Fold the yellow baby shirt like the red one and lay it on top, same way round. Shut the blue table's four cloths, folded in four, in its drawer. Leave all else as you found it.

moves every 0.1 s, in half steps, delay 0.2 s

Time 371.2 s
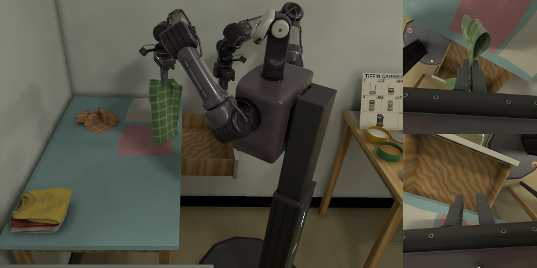C535 R539700617500600500540500408021e613618640 L476677594500600500460500592003e492602521

B500485431
B501487437
B501488444
B501489450
B501491458
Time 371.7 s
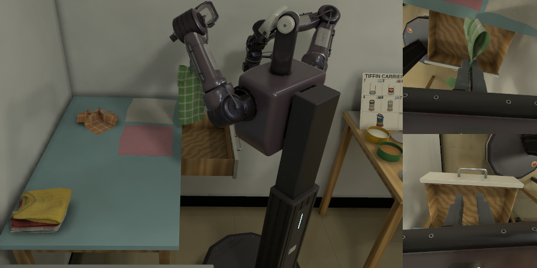C535 R571700631500600500514500401021e647618634 L504677625499600500486500599003e499602549

B500493466
B500495475
B500497483
hold
hold
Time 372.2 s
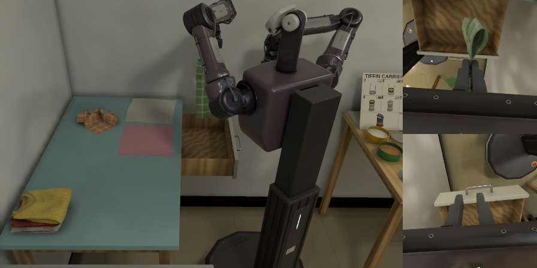C535 R588700635500600500501500400021e662618628 L520677638499600500499500600003e505602561

hold
hold
hold
hold
hold
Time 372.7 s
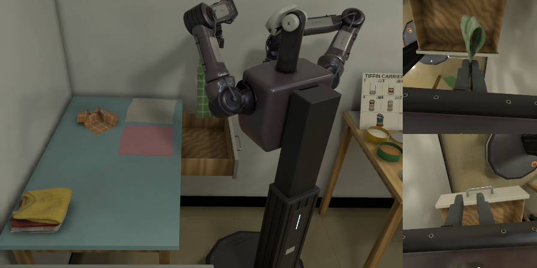C535 R589700634500600500500500400021e662618628 L520677638500600500500500600003e505602562

hold
hold
hold
hold
hold
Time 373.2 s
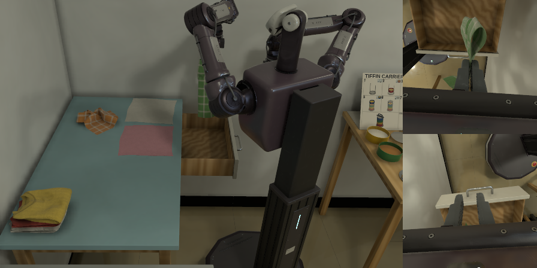C535 R589700635500600500500500400021e662618628 L521677638500600500500500600003e505602562

hold
hold
hold
hold
hold
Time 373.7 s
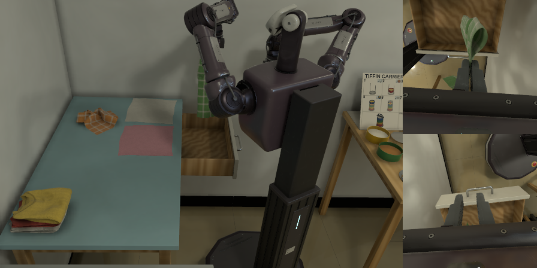C535 R589700635500600500500500400021e662618628 L521677638500600500500500600003e505602562

hold
hold
hold
hold
hold
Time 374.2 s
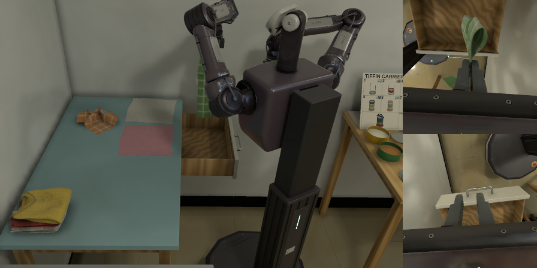C535 R589700635500600500500500400021e662618628 L521677638500600500500500600003e505602562

R478500492499500512500 L497530491
R455502488499500523500 L496560485500498500500
R447502488499500526500 L495572482
R447502488501500527500 L494570481500498500500
R449502486501498527500 L495568482501498498500
R451500486499498526500 L495570482501496498500
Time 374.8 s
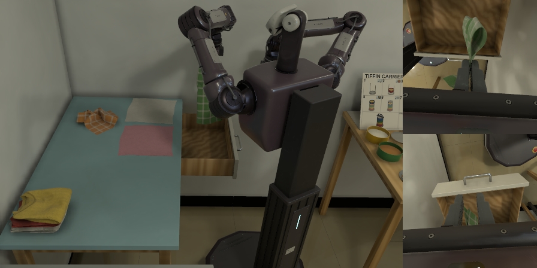C535 R580700633484599499500499400021e666623629 L520690635500600500499500600003e497607563

R471500490499500516500 L495570482e478528511
L495570482500498500500
R499498497 L495568482
L495566487500498500500
L496552502
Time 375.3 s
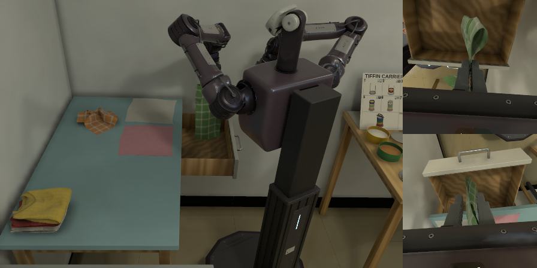C535 R572701631469595499501499400021e668626630 L519710631500600500497500600003e489616565

R499498497 L498534518
L499526523
L499528526502500501500
L498532535504500501500
L496536541507500500500
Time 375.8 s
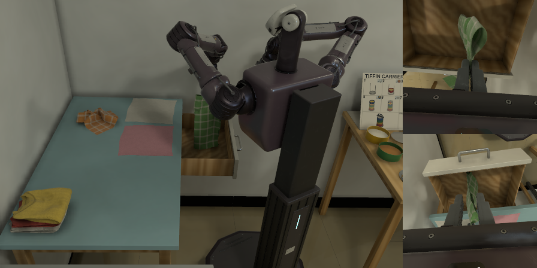C535 R572701631469595499501499400021e668626630 L518723636500600500496500600003e491623572

L497536544509500501500
L497536547509500501500e522528528
Re498494499 L497536547508500498500
L498536545508500498500
L498538538507500500500
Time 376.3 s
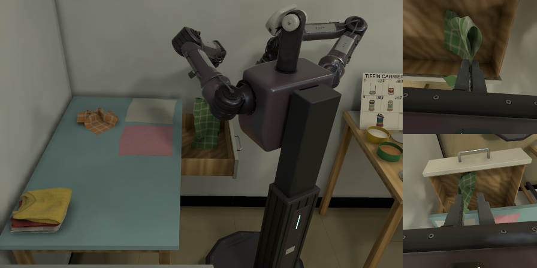C535 R572701631469595499501499400021e668626630 L518732648500600506496494600003e495631579

L499540533506500502500e511550522
L497540532506500502500e511554522
L497540532507500500500e515550520
L497538532e518554520
L498536528504500501500
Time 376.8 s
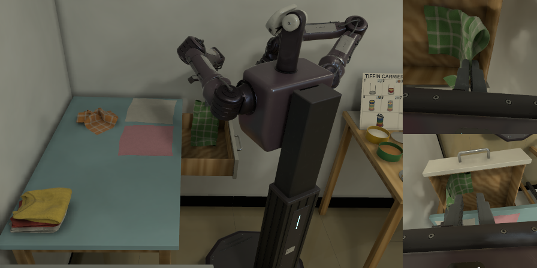C535 R572701631469595499501499400021e667626630 L517744659499599511496489599003e499643585

L499522516
hold
hold
hold
hold
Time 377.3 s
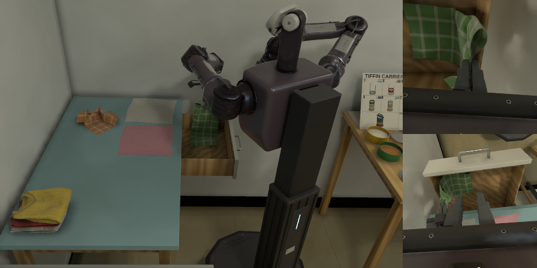C535 R572701631469595499501499400021e668626630 L517750664499599513496486599003e502649587

hold
R498500496
hold
hold
R498498496
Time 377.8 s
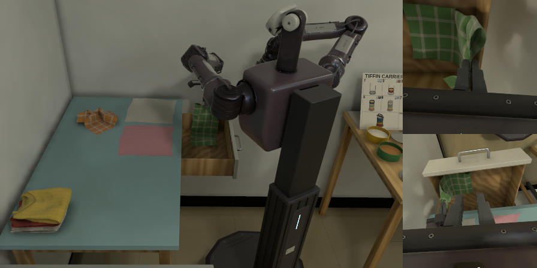C535 R572701631469595499501499400021e667626630 L517750664499599514496486599003e502649587

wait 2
L497510491506500499500
L497522483510500500500
L498528479509500501500
L496526481509500501500
L497528473514500500500
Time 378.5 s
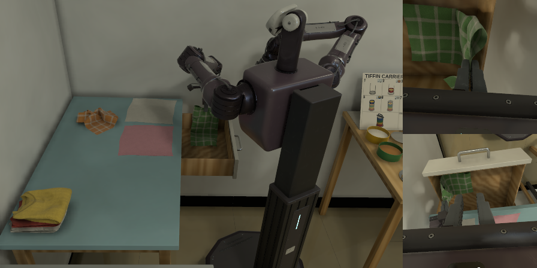C535 R571701631469595499501499400021e667625630 L516754662499598519496481598003e497650585

L497528466517500500500
L497526462519500501500
L497526462520500499500e447528464
L499526463520500499500e448538462
L499526463520500502500e454540461
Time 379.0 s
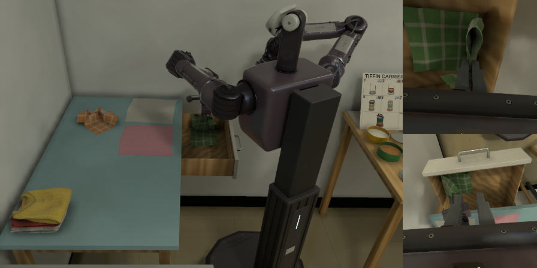C535 R571701631469595499501499400021e667625630 L516762654499594534496466594003e484654577

L499526466520500502500e462536464
L498530467519500501500
L498532467519500501500e472538466
L499530470522500500500e471544461
L498530467520502499500e473546457
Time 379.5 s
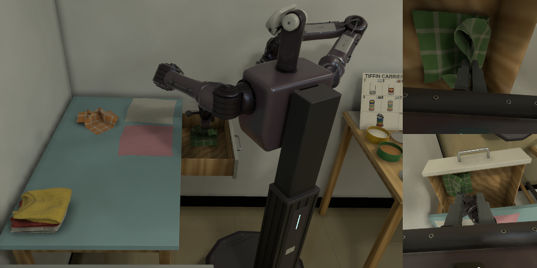C535 R571701631469595499501499400021e667626630 L515770645497586551496449586003e474663567

L498528467519502501500e476544457
L499530470517500500500e484550460
L498530474516500501500e491550464
L500530476514500500500e494544469
L501528477513500499500e498540474
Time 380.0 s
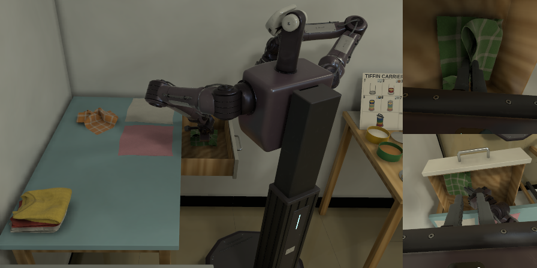C535 R571701631469595499501499400021e667626630 L515779637497576565497435576003e468676556

L500516486509500501500e501526484
hold
hold
L501500498
hold
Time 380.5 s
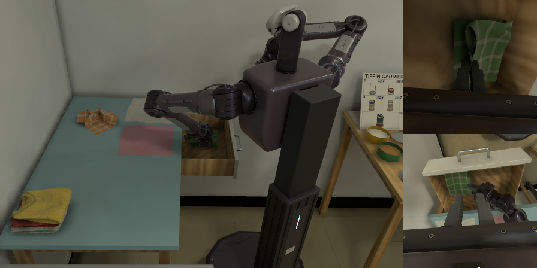C535 R571701631469595499501499400021e667625630 L515783634497572569497430572003e468681552

hold
L500498500
L502498501
hold
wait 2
L499496497500500500506
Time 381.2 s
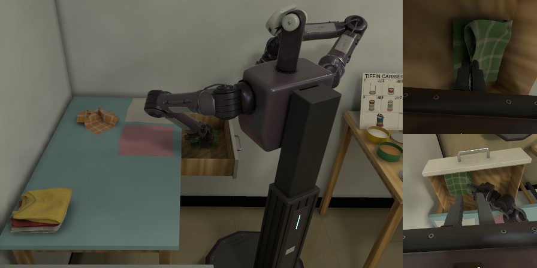C535 R571701631469595499501499400021e667625630 L515783634497572569497431572003e468682552

L499494497500500500513e497506491
L501494498
L501494498
hold
L501496496
L501486484e491500482
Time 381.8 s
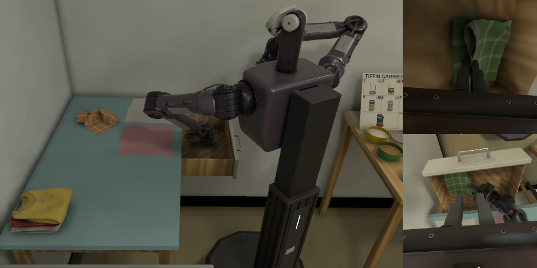C535 R571701631469595499501499400021e667626630 L515782634497572569497431572009e467682551

L503472475e483502464
R501498496 L500466471
L499464473498500499500
L504454476488500499503
L506446480477500499504
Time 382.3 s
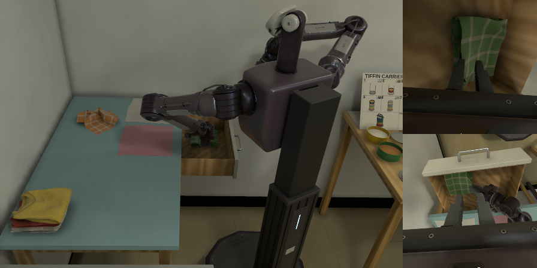C535 R571701631469595499501499400021e667626630 L515776629497572569497431572016e463680543

L505440479472500498500
L503438478471500500506
L503438478471500500500e505460532
L503436478470500498500e509456540
L497436476471498500500
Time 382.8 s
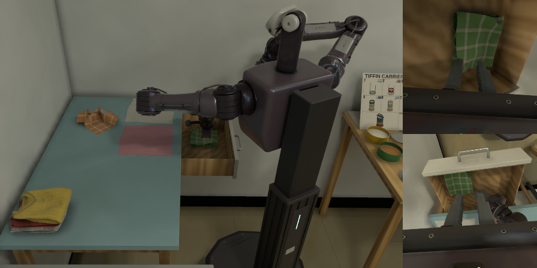C535 R571701631470595499501499400021e667626630 L517761624498585552497448585022e461671544

L487434474473498501500
L484432474476500500500
L484430474477500499504
Re496500502 L485430473477500499500e505438513
L485432475476500500500e508418513
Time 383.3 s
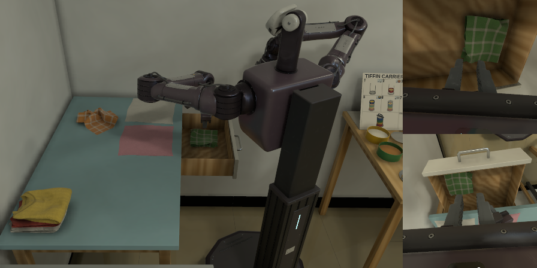C535 R571701631470595499501499400021e667626630 L514741617499596528496472596022e461660548

L485430475476500500500e515416513
L487434477477498499500e515426506
L491458484e512456504
L497488493496500499500e505486503
hold
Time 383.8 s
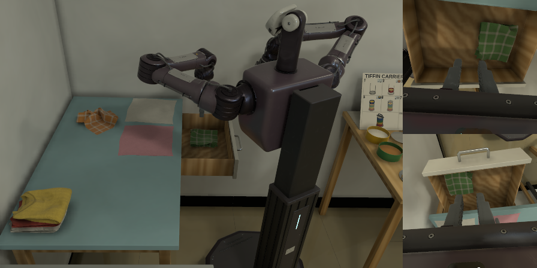C535 R571701631469595499501499400021e667626630 L510725611500600510495490599026e464641550

hold
hold
L501498498
B501500503
B503500513
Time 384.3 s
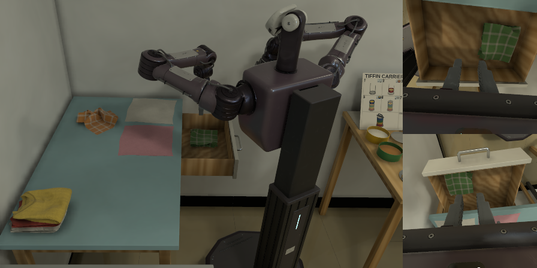C535 R571701631470595499501499400021e667626630 L510725611500600509495491600026e464640550

B507501528
B510501542
B513502553
B515502562
B516503568
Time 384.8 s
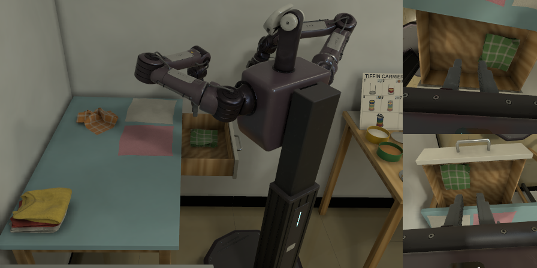C535 R557701632470595495513499401021e652626642 L498724605499600509483491598026e460641538

B517503571
B517502570
B516502567
B514502561
B512502551
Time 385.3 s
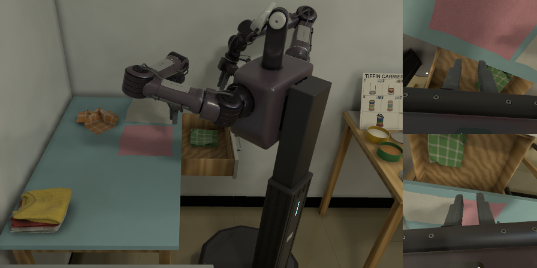C535 R522701626473595486541499409021e614626662 L474725583496600508456491589026e457640511

B509501540
B506501526
B503500512
hold
hold
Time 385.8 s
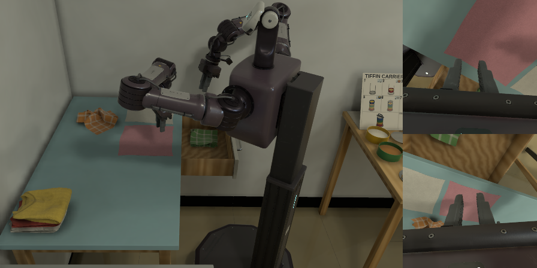C535 R510701621474595484551499414021e594626668 L467725573496600508446491584026e458640497

hold
hold
hold
hold
hold
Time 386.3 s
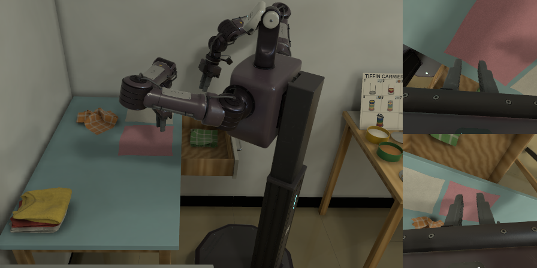C535 R510701621474595484550499414021e594626668 L467724573495600507446491584026e458640498

hold
R495504494503486499500 L489500505500504500500e502490508
R486510488506474499503 L476504510498510499500e504478515
R481512485507470497500 L470506511498512499500e506474519
R481510485507470497500 L470506511497512501500e505476521
R483510486508470498500 L470502511499510502500e504486519
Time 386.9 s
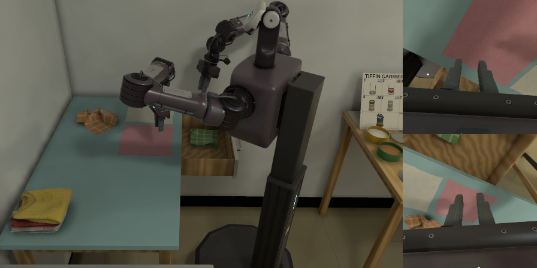C535 R508703619478596483563501423021e588623667 L463726575497600507452493587026e459637500

R485512487508470498500 L473502511500510500500e501496516
R485510487507468500500 L473504511498512499500
R483510486506468499500 L470504511498512499500
R483510486507470497500 L472504512498512499500
R483510486508470498500 L472506512499510502503
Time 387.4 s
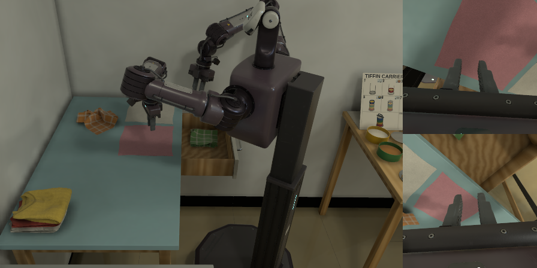C535 R502706616485597484584504445024e577619664 L454727579498600505461494592026e459635505

R485510487508470498500 L473506511499510502500
R485510487507470497500 L473504511498512499500
R485510487506470499500e459486474 L472502512498512499500
R484512489506470499500 L472504512499510502500
R484512489508470498500 L473504511499510502500
